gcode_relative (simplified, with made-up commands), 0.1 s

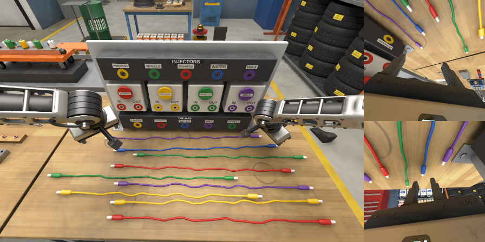R 503 -357 64, 18 -53 -83, 94 34 -2, 30. L 458 265 155, 41 31 -86, -61 79 0, 92. Base. Head 0 46. Camera 121 0 556, 70 0 -72, 0 -100 0

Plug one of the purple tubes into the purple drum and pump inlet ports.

T1 G91 G1 X3.2 Y3.2 Z-0.2 A-0.4 B-0.7 C3.8 S39.3
T2 G91 G1 X9.0 Y3.4 Z-9.7 A0.9 B-0.8 C1.8 S52.3
